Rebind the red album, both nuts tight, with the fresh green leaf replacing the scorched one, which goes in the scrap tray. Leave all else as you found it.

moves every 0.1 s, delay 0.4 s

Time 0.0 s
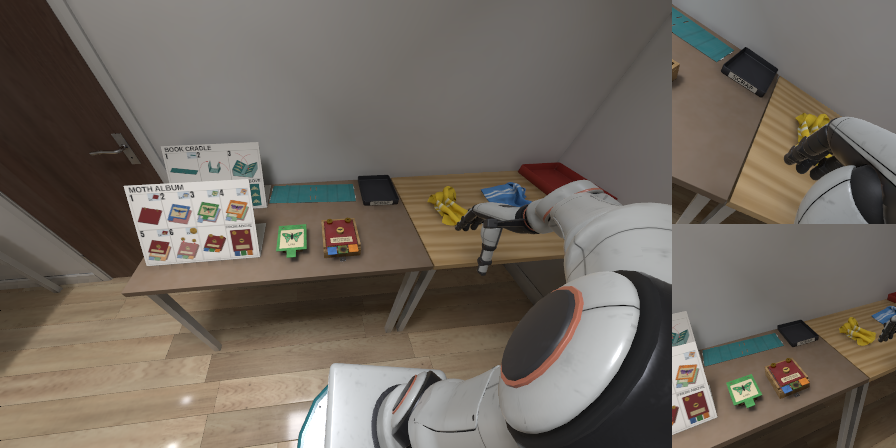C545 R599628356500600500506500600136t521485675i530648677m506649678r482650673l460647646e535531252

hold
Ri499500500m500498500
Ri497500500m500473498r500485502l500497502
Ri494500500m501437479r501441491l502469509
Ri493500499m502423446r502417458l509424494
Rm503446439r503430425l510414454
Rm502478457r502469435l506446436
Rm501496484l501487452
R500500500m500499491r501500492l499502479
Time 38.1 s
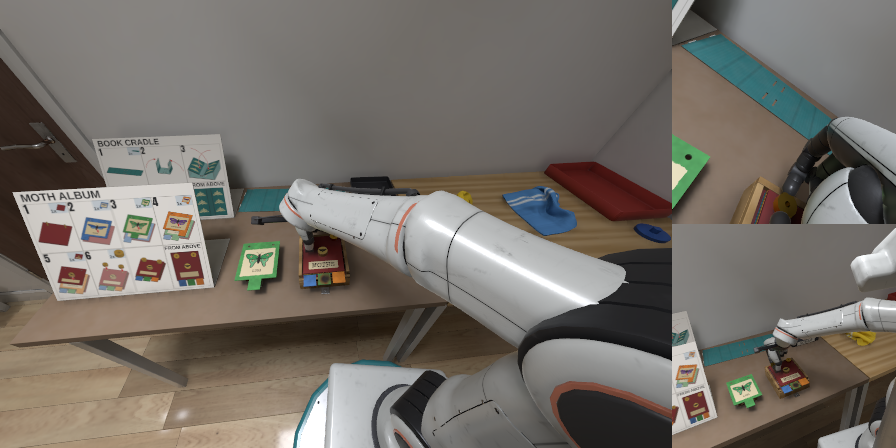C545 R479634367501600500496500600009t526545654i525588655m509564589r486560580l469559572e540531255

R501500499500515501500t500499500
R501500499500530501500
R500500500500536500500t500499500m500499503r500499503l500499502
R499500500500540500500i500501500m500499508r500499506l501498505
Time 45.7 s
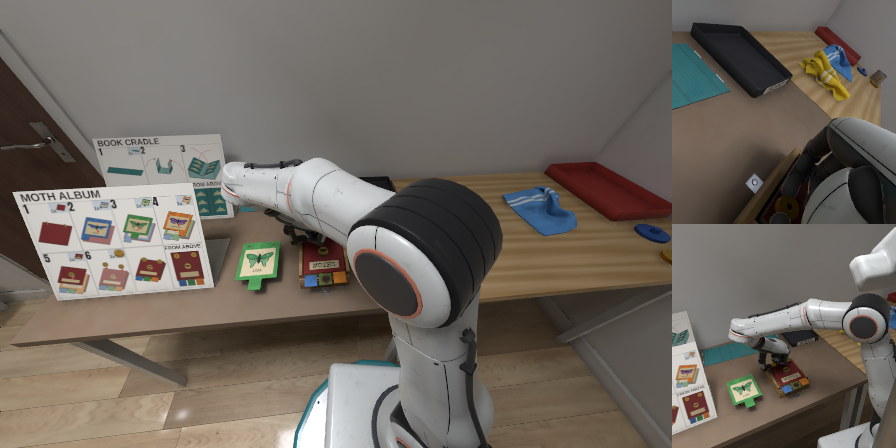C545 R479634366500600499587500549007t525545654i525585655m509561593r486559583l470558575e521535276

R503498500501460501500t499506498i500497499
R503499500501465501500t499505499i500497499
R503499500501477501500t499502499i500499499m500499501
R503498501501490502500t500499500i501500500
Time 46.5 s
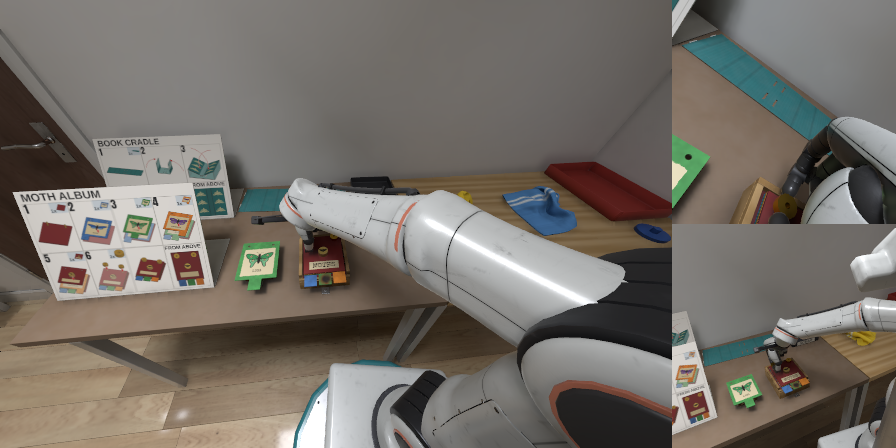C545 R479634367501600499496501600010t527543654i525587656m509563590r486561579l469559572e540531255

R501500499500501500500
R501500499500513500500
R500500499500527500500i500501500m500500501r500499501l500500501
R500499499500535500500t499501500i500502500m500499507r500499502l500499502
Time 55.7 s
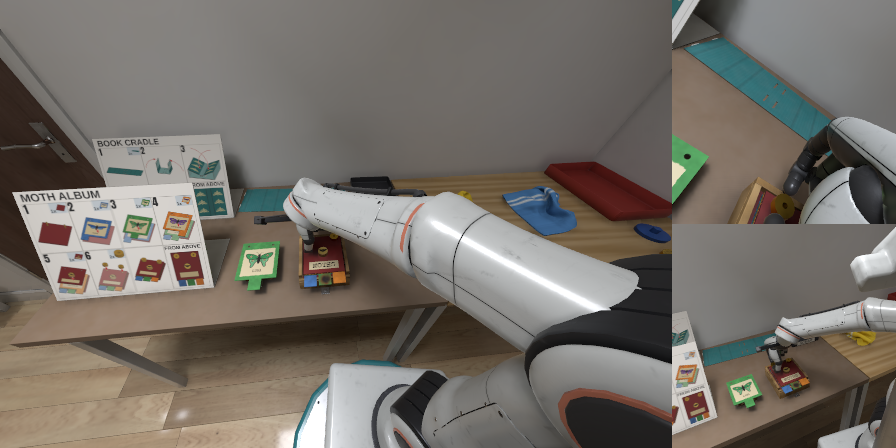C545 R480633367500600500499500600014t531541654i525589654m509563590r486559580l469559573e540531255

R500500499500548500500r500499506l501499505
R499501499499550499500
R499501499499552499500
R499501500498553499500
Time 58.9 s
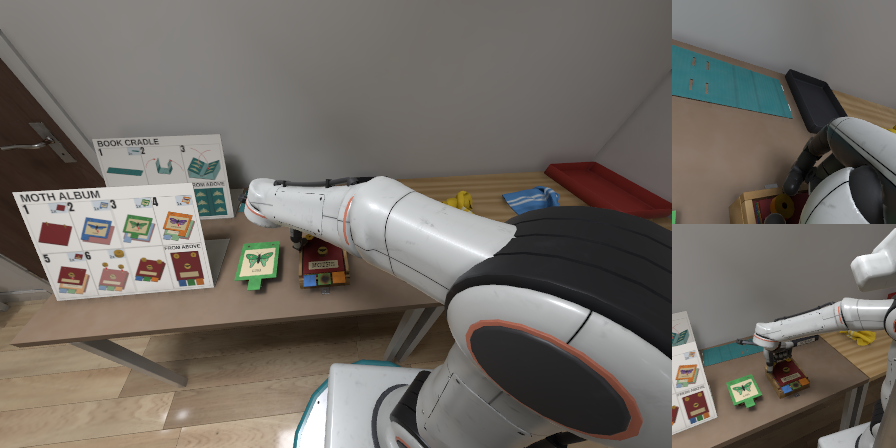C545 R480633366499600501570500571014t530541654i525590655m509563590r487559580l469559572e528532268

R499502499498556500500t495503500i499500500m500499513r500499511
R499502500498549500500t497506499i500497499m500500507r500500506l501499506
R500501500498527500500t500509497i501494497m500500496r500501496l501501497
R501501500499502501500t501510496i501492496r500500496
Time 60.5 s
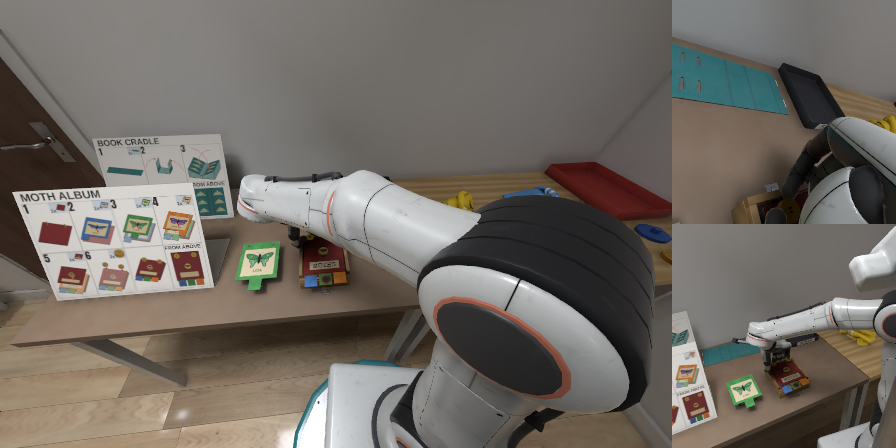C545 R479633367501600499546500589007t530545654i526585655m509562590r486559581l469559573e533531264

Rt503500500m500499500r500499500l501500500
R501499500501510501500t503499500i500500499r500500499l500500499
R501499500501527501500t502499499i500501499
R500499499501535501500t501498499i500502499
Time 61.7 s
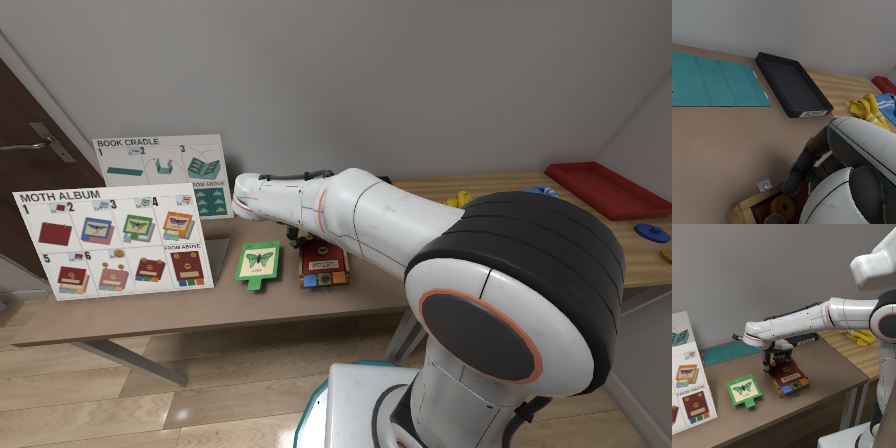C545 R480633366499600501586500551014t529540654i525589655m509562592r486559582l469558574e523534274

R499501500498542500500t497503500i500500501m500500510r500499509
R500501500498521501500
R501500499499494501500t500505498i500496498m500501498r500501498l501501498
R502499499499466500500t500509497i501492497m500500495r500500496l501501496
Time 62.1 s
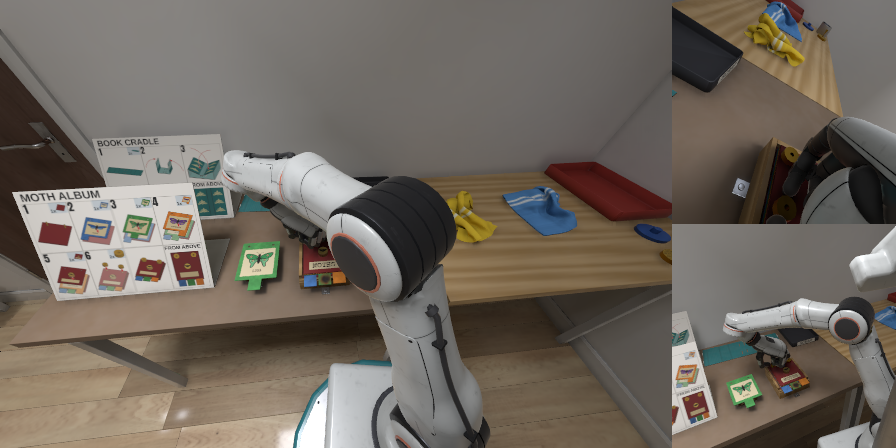C545 R479633366500600502596500471012t525542654i525590656m509561603r486557591l470555582e510544292

R502498498500450500500t500509497i501492497r500500496
R502498498500445500500t500510497i501493498m500500495r500500496l501501496
R502498498501444500500m500500496r500500496l501501497
R503498497501446500500m500500496r500500496l500501497
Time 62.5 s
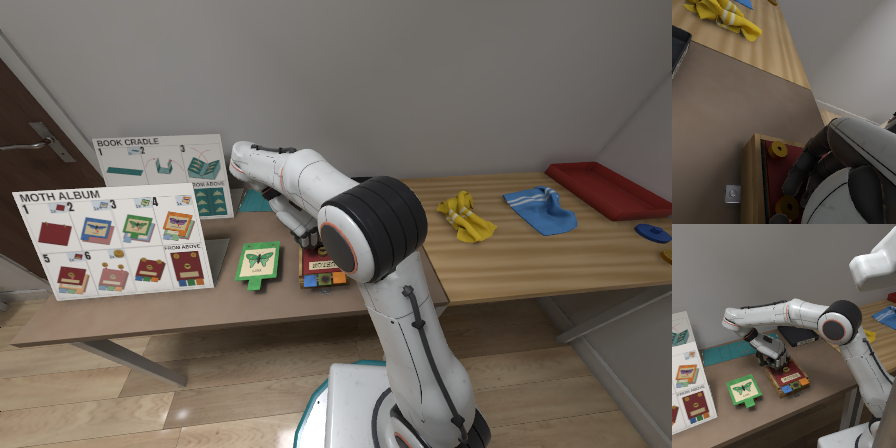C545 R479634366500600500597500475008t525545654i525587655m509562602r486557591l470556582e510544292

R503498497501448500500t497508497i501496498m500500496r500501496l500501497
R504498497501449500500t495505498i500499499m500500496r500501496l500501497
R505498497501451500500t494502499i500501500m500500496r499501496l500501497
R506499497502457501500t493500499i499502501m500501496r499501497l500501497
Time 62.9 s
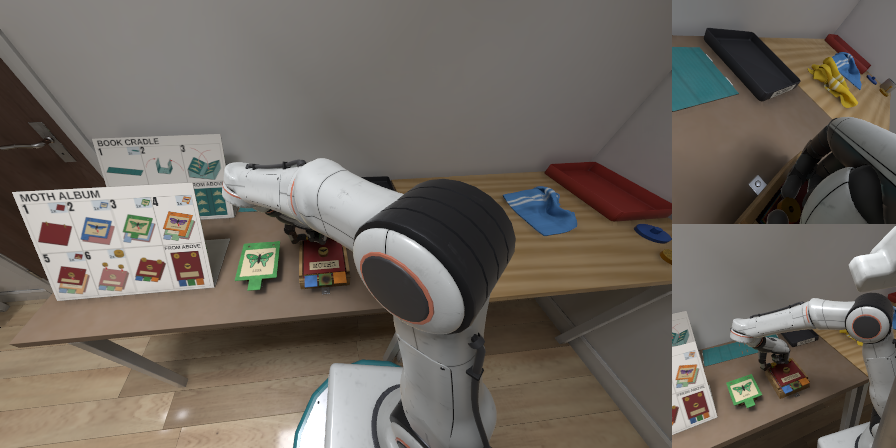C545 R479633367500600499584500555005t530547654i526584655m509562596r486557586l470557578e522534275

R505499499502461502500t494501499i500502501m500502498r499502498l500501499
R504499500501467502500t498502499i500500501m500501500r500501500
R504498501501481502500t502502500i500499500m500499502r500500501l500499501
R502498501501493502500t504501500i500499499r500499501
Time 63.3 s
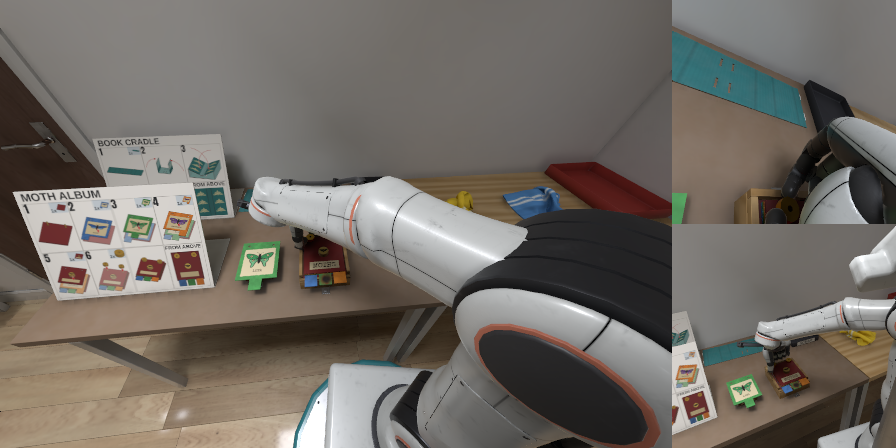C545 R479633367502600499527501596007t529545655i525586655m509562591r486558582l469559574e536531261

R502499500t503500500i500500499
Rt501500499i500501499l501500500
Rt501499499i500502499
R500499500t500498499i500503499
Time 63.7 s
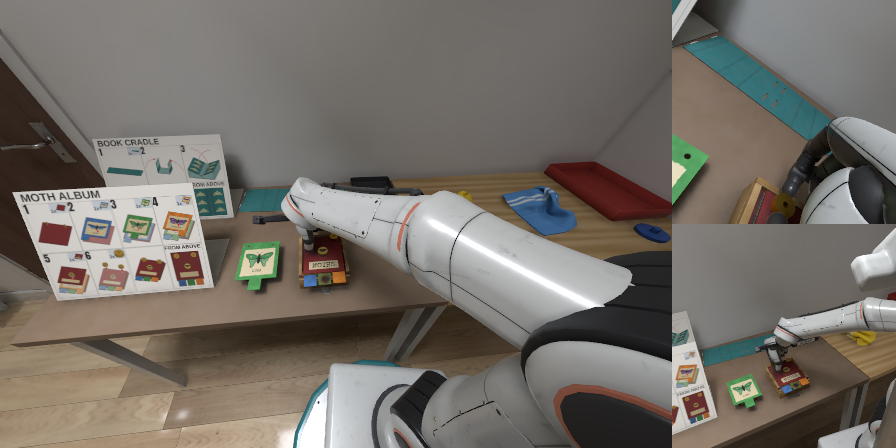C545 R480633367501600500495500600010t529543655i525587656m509562592r486558582l469558574e541531255

Ri500502500
hold
Rt498500500i500500501m500500504r500499503l500499502
R500499500t496500500i500501501m500500508r500497504
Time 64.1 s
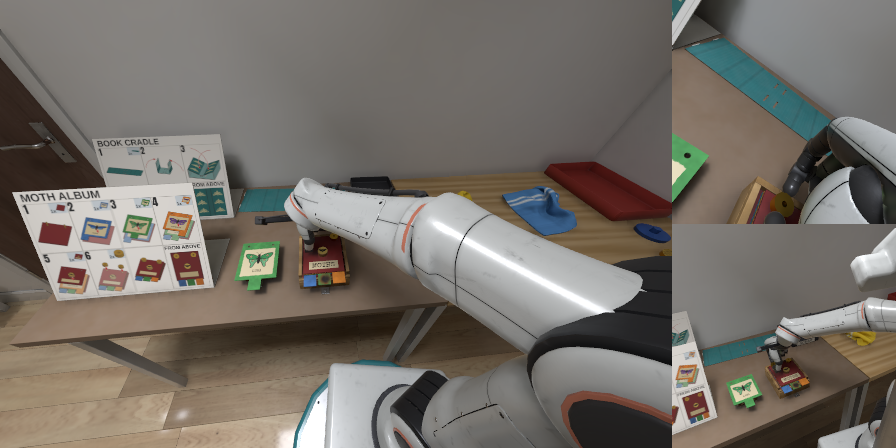C545 R480633367500600500495500600012t531542654i525589654m509562592r486558582l469558574e541531254

Rt495500500i499501501m500500509r500499508l501498507
Rt496500501i499501501m499500508
Rr500501505l501499505
R501499499500501500500
R501500499500511500500r500500502l500500502
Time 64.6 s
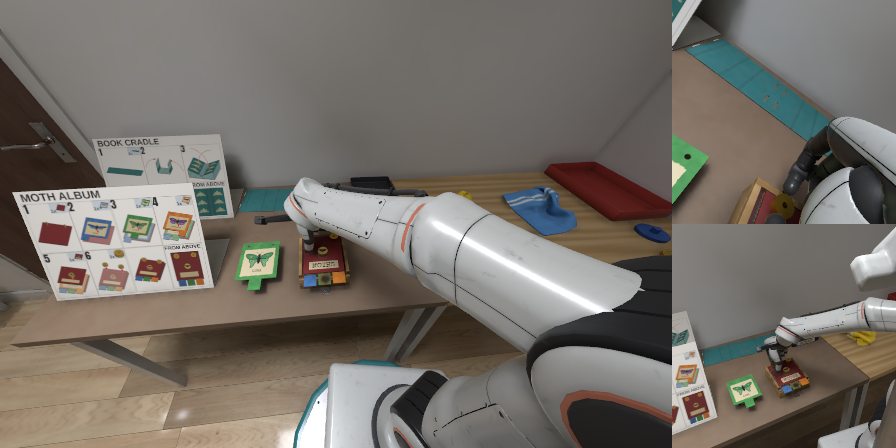C545 R480633367500600500495500600013t528541654i525590655m509562598r486556585l469557576e541531255

R501500499500525500500
R500500499500533500500l500500502
R500500499500539500500m500500501r500500501
R500500499500546500500
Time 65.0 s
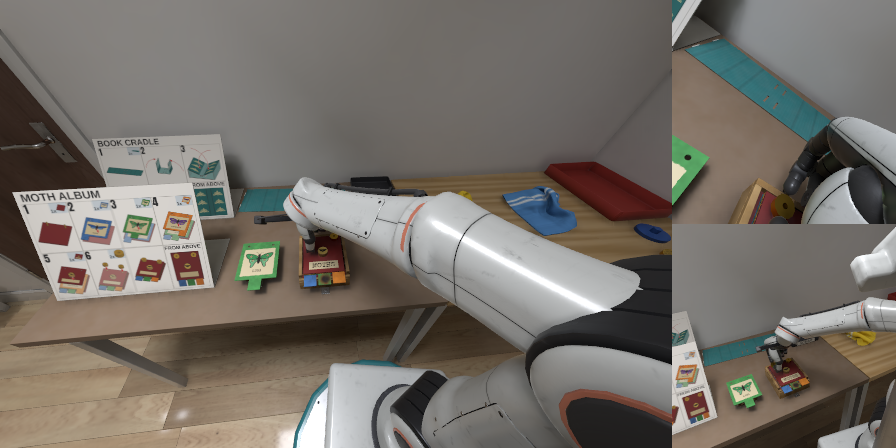C545 R480633367500600500498500600014t525541655i524592656m509561604r486557592l470556582e540531255

R499500499499549499500
R499501499499551499500m500501501
R499501499499553499500
R500501499498554500500
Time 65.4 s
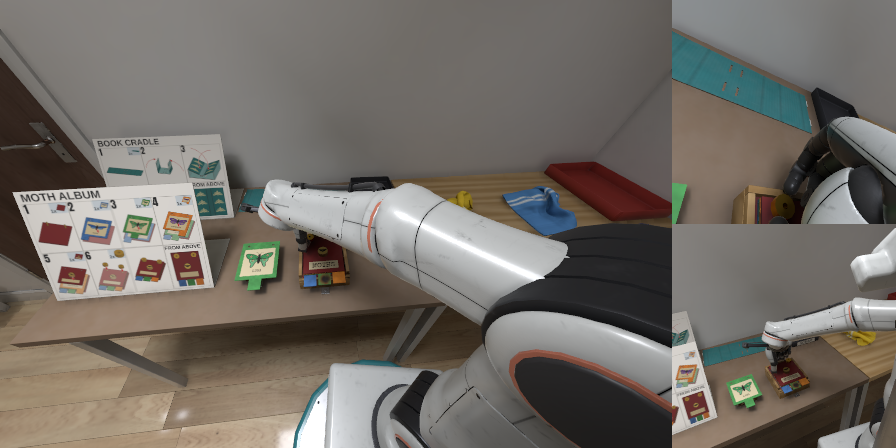C545 R480633366499600500549500587014t525541655i524592656m509561604r486557593l470556584e532531265

R500502499498554500500t500505499i501496500
R500502500498554500500t500502499i501498499
R499501500499547500500t500505498i501495498m500500497r500501497l501500498
R500501500499527501500t501508497i501493497m500500495r500500496l501501496
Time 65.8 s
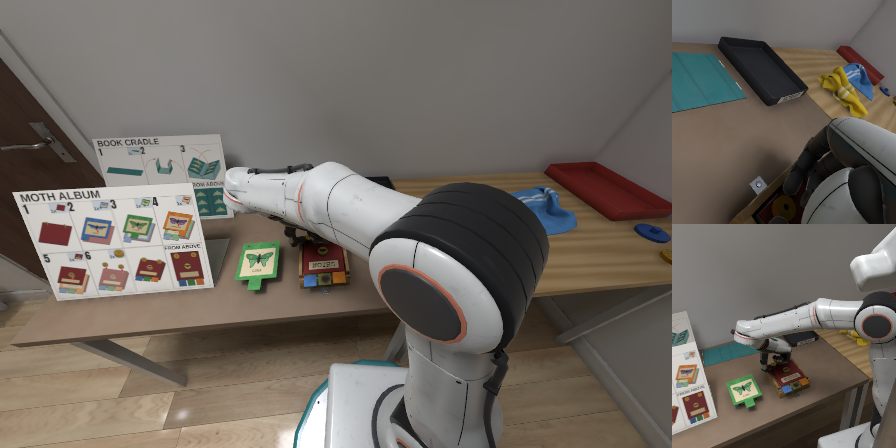C545 R479633366500600502596500527014t525541655i524592656m509562605r486557594l470556584e515538282

R501500499499500501500t501509497i501492497r500500496
R502499499499471500500t501509497i501492497m500500495r500500496l501501496
R502499499499453500500t501509497m500500496r500500496l501501497
R503498499500446500500t500509497m500500496r500501496l500501497
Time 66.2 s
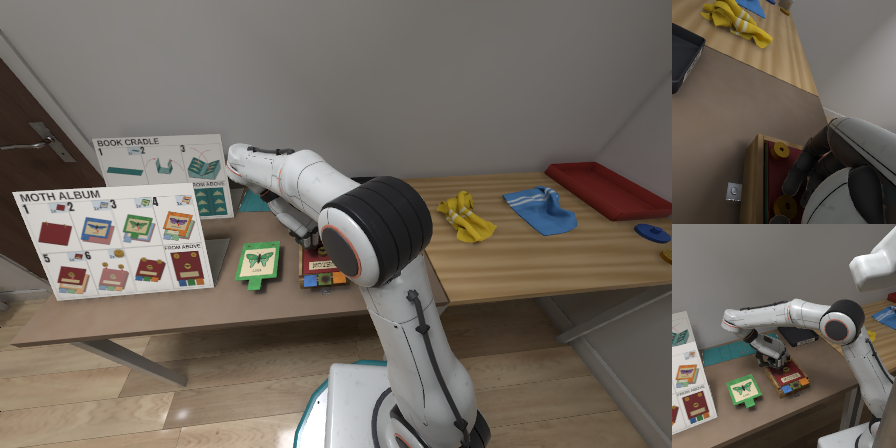C545 R479633366501600501590500456009t524544654i525588655m509562603r486557592l470556583e509546296

R503498499501445500500m500500496r500501496l500500497
R503498497501446500500m500500496r500501496l500501497
R503498497501447500500t496507497i500496499m500500496r499501496l500501497
R504498497501450500500t496506498i500497499m500501496r499501497l500501497
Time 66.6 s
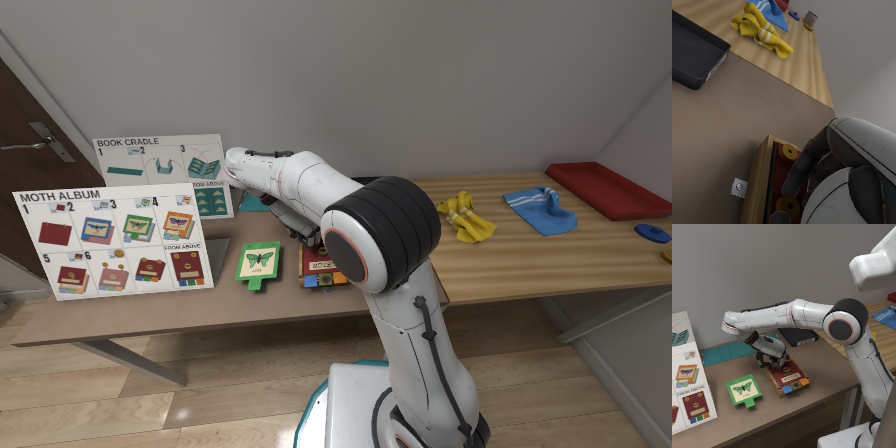C545 R479633366500600499600500502007t527546654i525586655m509562597r486557587l470557578e514539285

R505498497502451501500t495504499i500499500r499502498
R505498498502456501500t495503499i500499500m500502498r500502498l500501498
R505499499501461501500t495502499i500501500
R504499500501465502500t496502499l501500500
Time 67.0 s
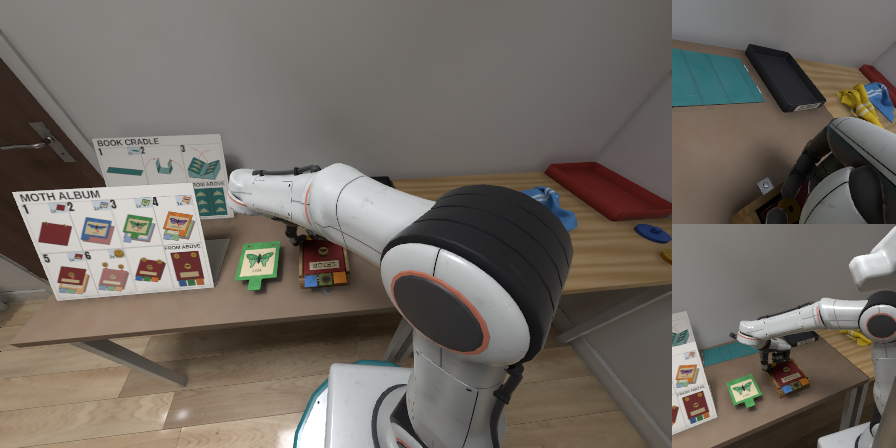C545 R479633367501600498567501574004t530547654i526584654m509562592r486558582l470559574e529532268

R504499500502479502500t500502500m500499501r500500501l500499501
R503498501501494502500t502501500r500499501
R502499500500513502500t503500500i500499500
R502499500501528501500t502499499i500500499
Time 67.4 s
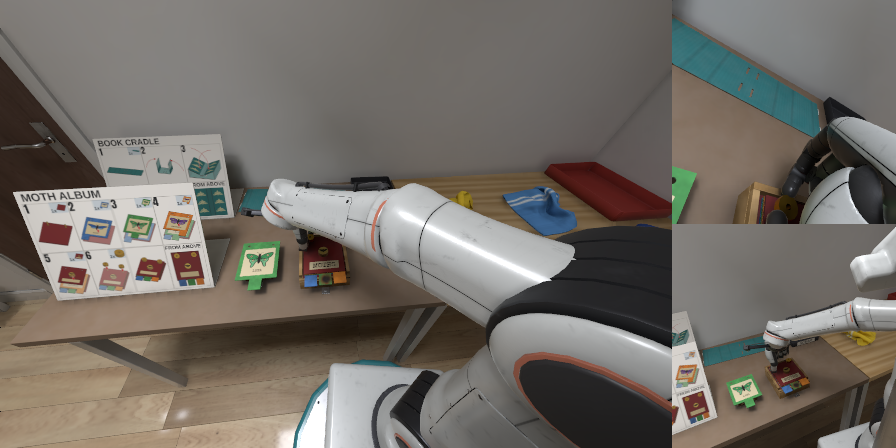C545 R479633367502600499508501600009t529545655i525587655m509564589r486560580l469560572e540531257

R500499499501536500500t501498499i500502500
R499500499500541500500i500503499
R499500499500546500500t500499500
R499500499499550500500t500499500i500501500
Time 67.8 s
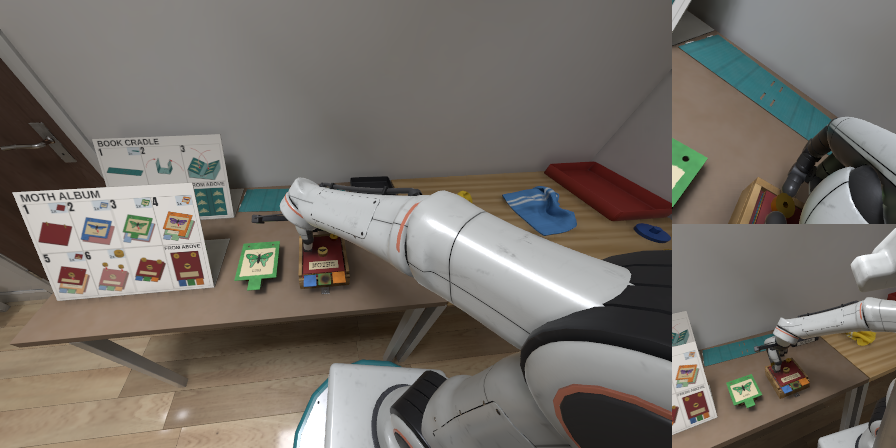C545 R480633366500600499511501599010t530544655i525587656m509563590r486559581l468559573e539531257

R499501499499553500500
R500501499498553499500t498500500m500499504r500499503l501500502
R499501499498554499500t493502500i499501501m500499512r500499506l501499507
R499501500498555500500t494505500i500497501m500499514r500499512l501497511
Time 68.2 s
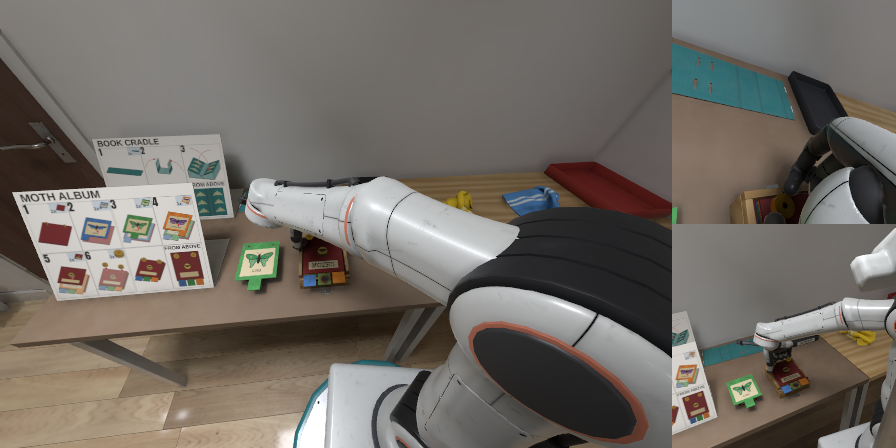C545 R480633366499600501568500573013t531542655i525590655m509563590r486559581l468559573e526533270

R499502500498555501500i500497501l501497509
R500502500498541500500t500502499i500499499l501499504
R501501500499519500500t501505498i500497498m500501497r500500498l501500497
R502500499499491500500t502509496i501494496m500500495r500500496
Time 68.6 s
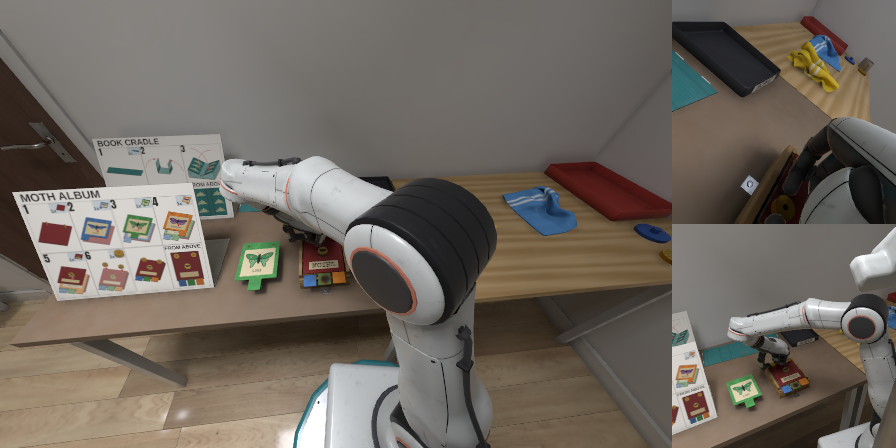C545 R479633366500600502600500500012t526542655i525591656m509561599r486558586l469558578e512541288

R503499499499464500500i501493497r500500496l501501496
R503498499500449500500t501510497i501493498m500500495r500500496l501501496
R503498499500445500500m500500496r500500496
R502498499501445500500m500500496r500501496l500501497
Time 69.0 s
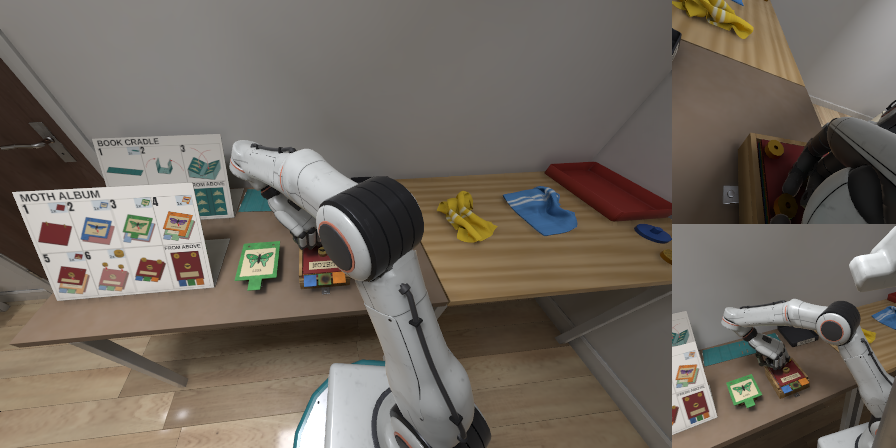C545 R479633366501600501590500456009t524544654i525588655m509562603r486557591l470556582e509545295

R503498499501446500500m500500496r499501496l500501497
R503498498501447500500t497508497i501496499m500500496r499501496l500501497
R504499497501450500500t496506497i500498499m500500496r499501496l500501497
R505498497501452501500t495503498i500500499m500501496l500501497
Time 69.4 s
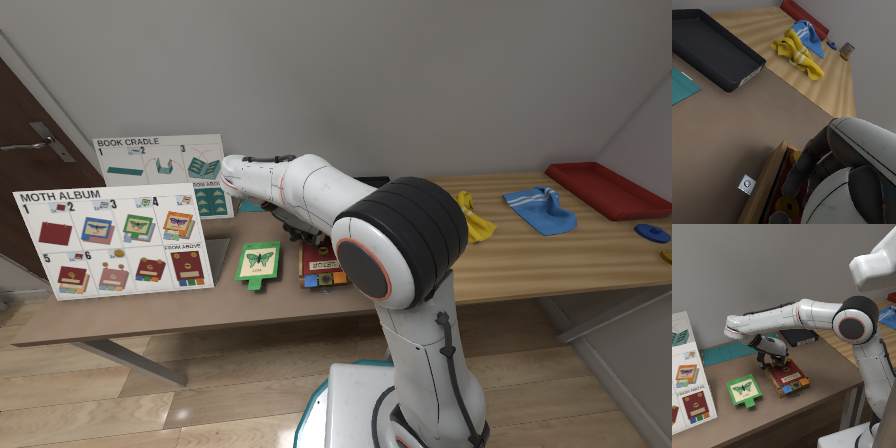C545 R479633366501600499596500528006t527546654i525585655m509562597r486557586l470557578e518536279

R505498498501458502500t495503499i500501500r500502498l500501498
R505499499501461501500t495502499m500502498
R504499500501469501500t498502499m500501500
R504498501501483502500t501501499m500499501r500499500l500500501
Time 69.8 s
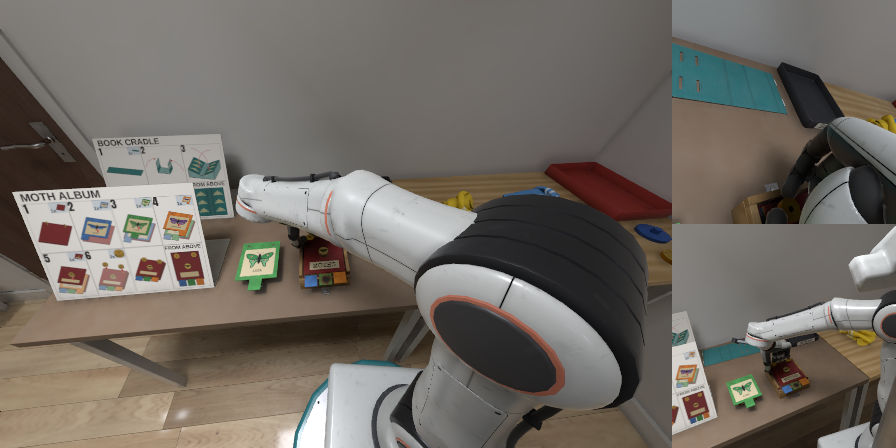C545 R479633367502600499548500588006t530546654i525585655m509562592r486558581l469558574e534531263

R503498501501499502500i500499499r500499501
R502499500501518502500t502500499i500500499
R501499499501531501500t501499499i500501499
R500499499501537500500i500502500
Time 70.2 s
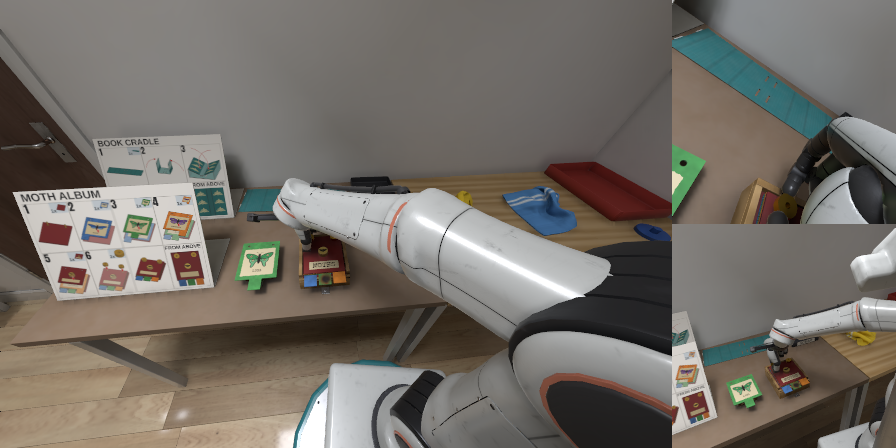C545 R480633367502600499498501600009t528545654i525587655m509564589r486560580l469559573e540531255

R499499499500543500500t501499500
R499500499499548500500
R499501499499551500500
R499501499499551500500
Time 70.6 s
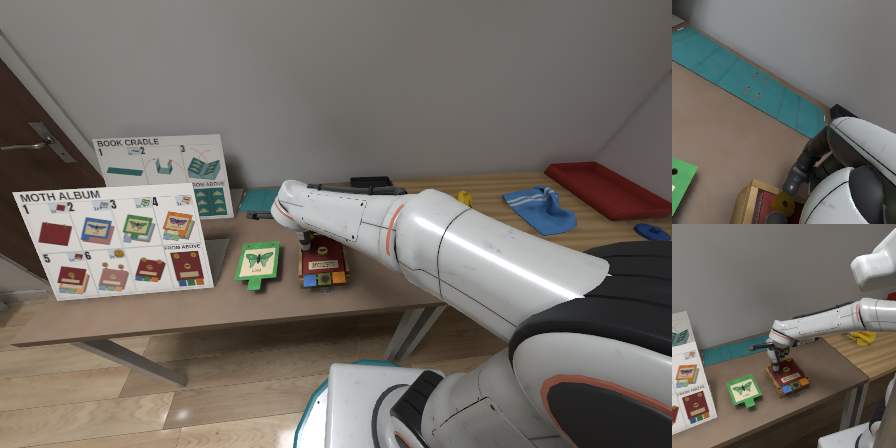C545 R480633366500600500528500596011t530543654i525588655m509562590r486559581l468559573e536531260

R499501499498553500500t500501500
R499502499497554500500t494501501i500500502m500500515r500498513l502496511
R499502500498555500500t494501500i499501501
R499502500498553500500t496504499i500498500m500500510r500500508l501498507
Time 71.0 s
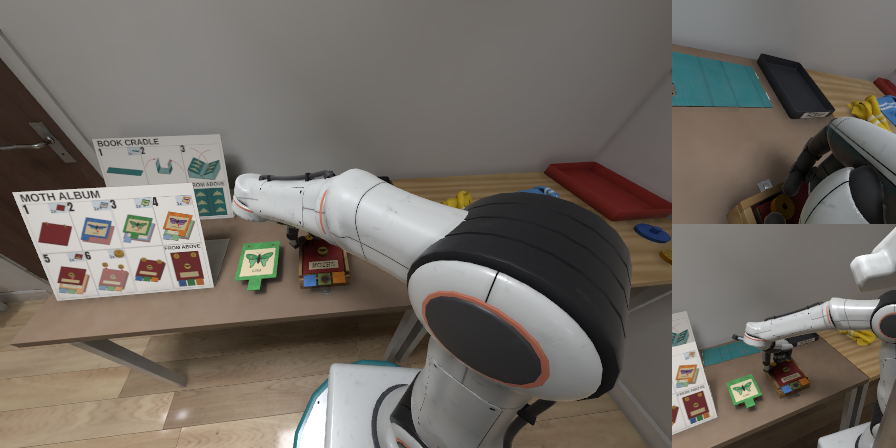C545 R480633366499600502585500553012t531542654i525589655m509562590r486559581l468559573e521535276

R500501500498535500500t499508497i500494497m500501497r500501497l500501498
R501501500498511501500t501511496i502491496m500500495r500500496l501501496
R502500499499482501500i501493497m500500495r500500496l501501496
R502499499499457500500t501510497i501493498m500500496r500500496l501501497
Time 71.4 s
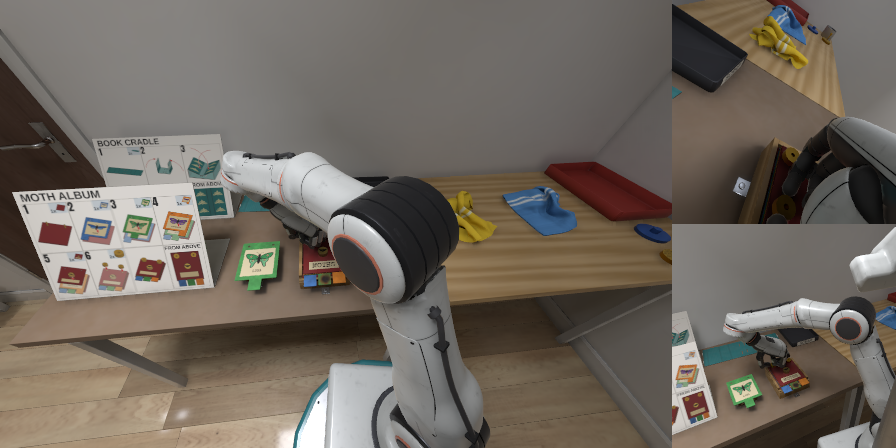C545 R479633366500600502596500474012t525542655i525590656m509562604r486557593l470555584e509545294

R502498498500446500500m500500496r500501496l500501497
R502498498500445500500m500500496r499501496l500501497
R503499498500445500500m500500496r499501496l500501497
R503499497501448500500t498507497i501496498
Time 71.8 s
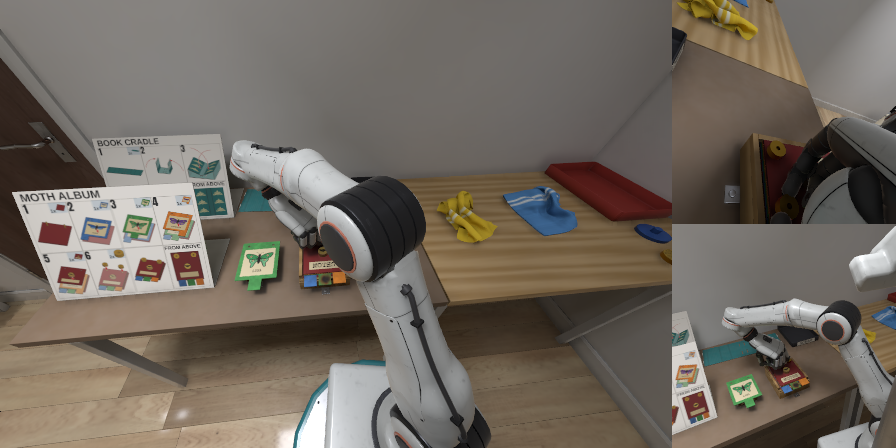C545 R479633366500600500597500474007t525546653i525586654m509562599r486557588l470557579e511543290

R503499496501464500500t498503499i500499499m500500501r501500500l501500500
R504499496501485500500t498499500i500501500m500500503r501500502l500499502
R504499497501496501500t496497500i500502500
Rt496497500i500502500m500500501l500500501
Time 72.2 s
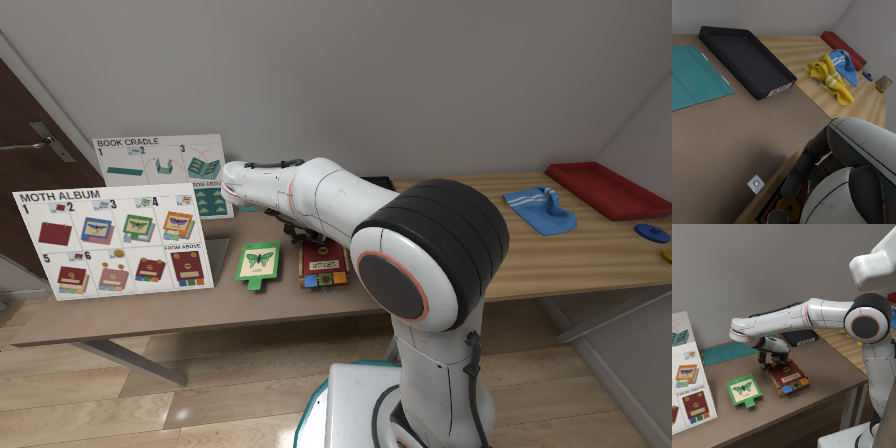C545 R479633367500600499585500553005t529547654i526584655m509562593r486558583l470558575e524534273

Rt498498500i500503500
Rt498499500
hold
R501499499500501500500t498500499
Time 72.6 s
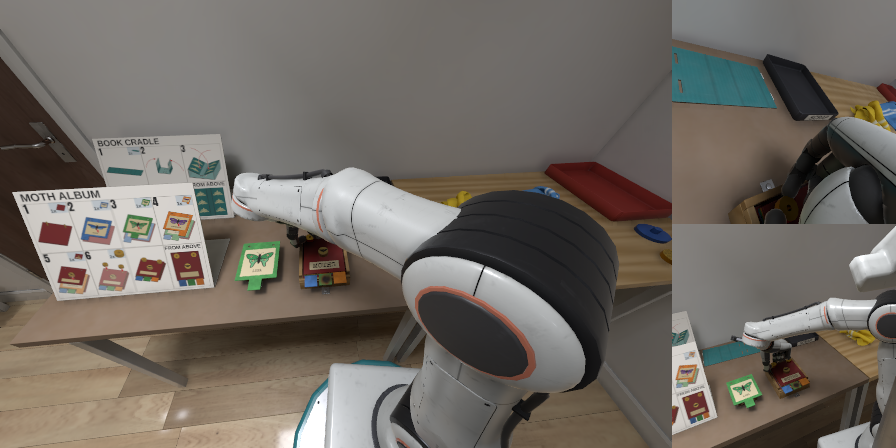C545 R479633366501600499571500571009t530544654i526586655m509562596r487558585l469557577e527532270

R501499499500518500500
R501500498500539500500t499500499
R499501499500550500500
R499501499500554500500t497501500i499501501m500500508r499499507l501498507
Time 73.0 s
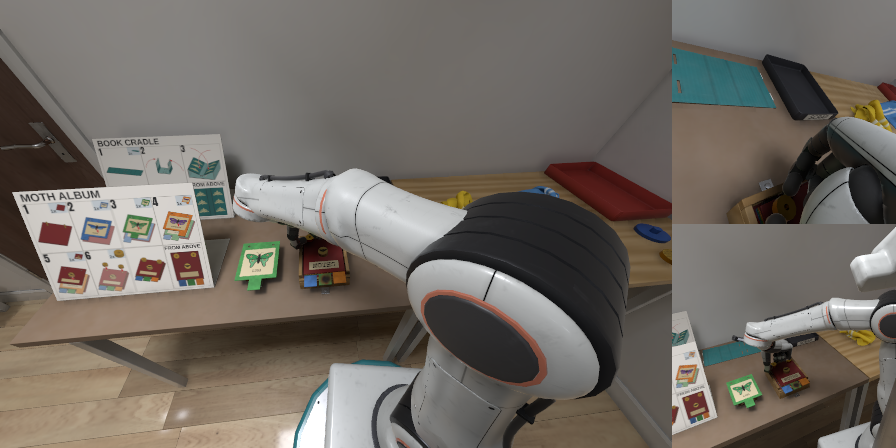C545 R480633366500600500571500570012t528542655i525589655m509562596r487558585l469558577e527532270

R500501499499556501500m499500510r499499509l501498508
R500502500498555501500t499504500i500499500m499500506r499500506l500499505
R500501500498539501500t501507498i501495498m500500497r500501498l500501498
R500501500499517500500t501511497i501492497r500500496
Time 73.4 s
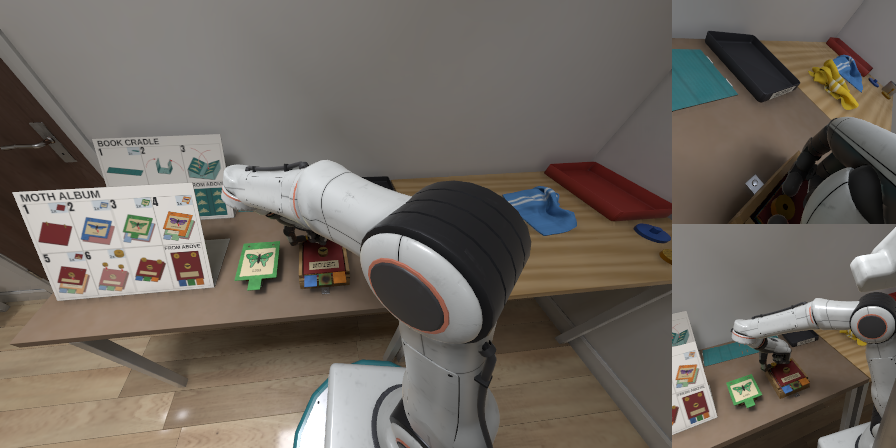C545 R479633366500600501598500520013t527541654i525589655m509562596r487558585l470558577e514539284

R501500499499488500500t501510497i501492497m500500495r500500496l501501496
R502499499499462500500t501510497m500500496r500500496l501501497
R503498498500449500500i501493498m500500496r500501496l501501497
R503499498500447500500m500500496r500501496l500501497
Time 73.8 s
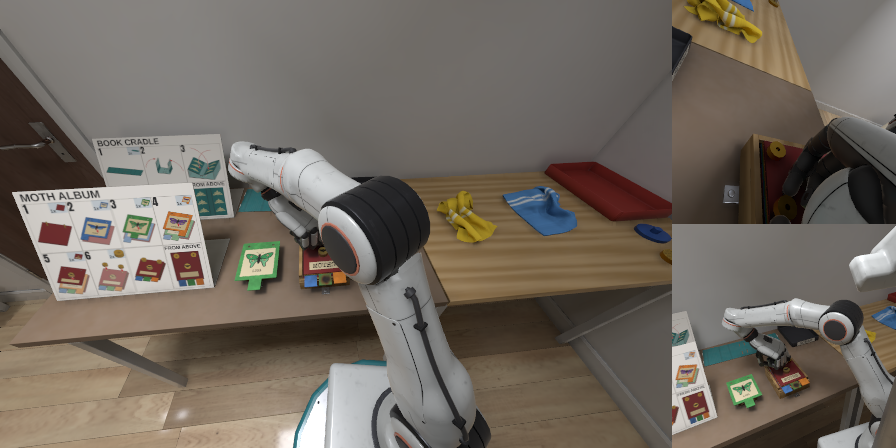C545 R479633365500600501589500455009t524544654i525587655m509561601r486558590l470556582e509546296

R503499498500447500500m500500496r500501496l500501497
R503498498501446500500m500500496r500501496l500501497
R503498497501448500500t496509497m500501496r500501496l500501497
R504499497501449500500t496508497r499501497l500501497
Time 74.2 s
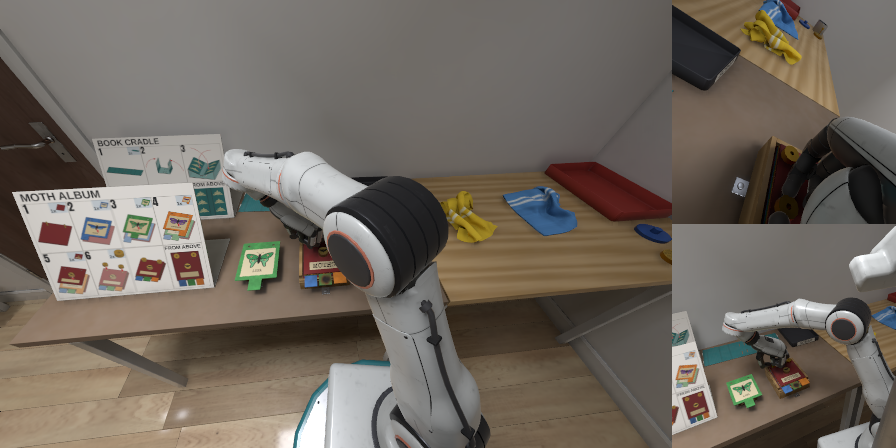C545 R479633366500600500600500509007t527545654i525586655m509562596r486558586l470558578e515538283

R504499498502454501500i501496498m500502498r499502498
R504499499502458501500
R504499498501461501500t495506497i501496498
R504497499501471502500
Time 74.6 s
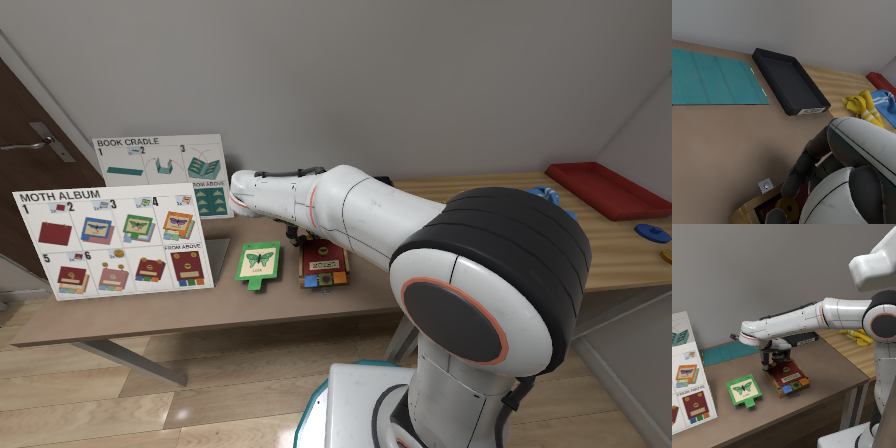C545 R479633366501600498563500577006t530546654i525585655m509562590r486559581l469559574e531532266

R503496500501484502500t496507497
R503495500501492502500t496508497i501493497
R502493500501495501500
R501494500501497501500t498510496i501490496
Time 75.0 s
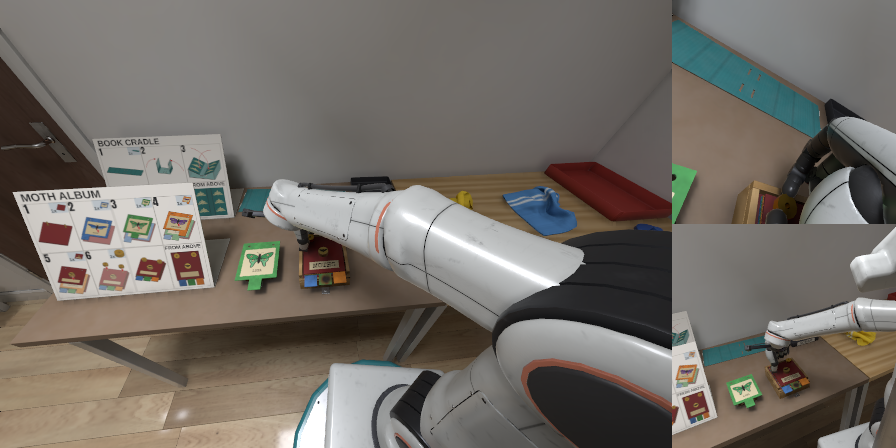C545 R479633366502600499508501600008t530546654i525587655m509564589r486561580l469560572e540531256

hold
R501498500
R501498500
hold
